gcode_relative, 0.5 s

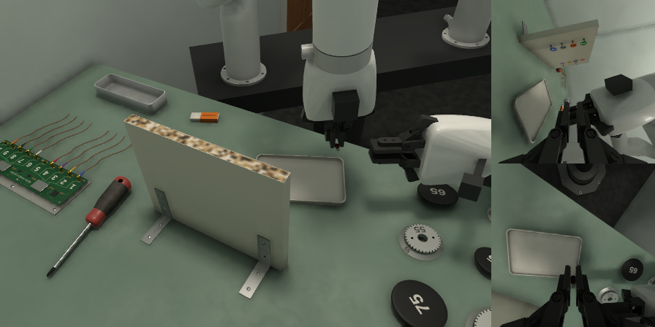R 540 -259 913, -11 10 -99, 18 98 8, 7. L 607 -203 917, -21 -98 0, -17 4 98, 10. Camera 997 -475 1339, -70 10 -71, 20 98 -6

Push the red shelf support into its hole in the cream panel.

T1 G91 G1 X4.7 Y22.8 Z18.1 A2.1 B0.8 C-0.1 S0.0
T2 G91 G1 X-9.6 Y-11.0 Z0.1
